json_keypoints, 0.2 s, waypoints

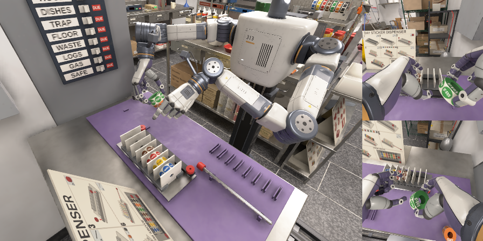R 594 -146 199, -24 51 -83, 92 -16 -37, 51, tips 15 11 124, 24 77 126, 7 78 126, -10 42 56, -22 42 51. L 624 -68 185, 36 -49 -79, -91 -36 -19, 46, tips 15 -5 125, 15 -88 125, 6 -43 74, -10 -40 66, -21 -39 59. Base. Camera 930 323 568, -55 -53 -65, -71 70 4
{"right": {"points": [623.1, -206.8, 297.7, 561.5, -140.1, 211.6, 626.9, -151.5, 185.5], "thumb": [15.0, 11.2, 124.3], "index": [23.6, 77.4, 125.8], "middle": [6.6, 77.9, 125.6], "ring": [-9.9, 42.3, 56.2], "little": [-21.7, 41.6, 50.7]}, "left": {"points": [580.3, -9.9, 280.0, 594.1, -80.1, 178.3, 653.8, -56.3, 191.0], "thumb": [15.1, -5.3, 124.5], "index": [15.0, -88.4, 125.2], "middle": [6.1, -43.2, 74.3], "ring": [-9.7, -40.4, 65.8], "little": [-21.2, -39.0, 59.4]}, "base": [0.0, 0.0, 0.000]}

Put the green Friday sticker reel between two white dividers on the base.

{"right": {"points": [629.1, -184.3, 306.9, 581.2, -99.3, 231.4, 627.6, -117.6, 203.1], "thumb": [16.1, 24.8, 122.6], "index": [22.9, 71.0, 125.1], "middle": [6.4, 70.8, 123.3], "ring": [-10.5, 41.8, 56.8], "little": [-21.3, 41.6, 50.7]}, "left": {"points": [537.9, -9.0, 280.2, 567.6, -95.1, 195.5, 623.4, -63.7, 208.4], "thumb": [15.0, -4.7, 124.5], "index": [15.0, -89.2, 125.2], "middle": [6.2, -43.3, 73.7], "ring": [-9.8, -40.6, 65.1], "little": [-20.9, -39.0, 59.5]}, "base": [0.0, 0.1, 0.000]}
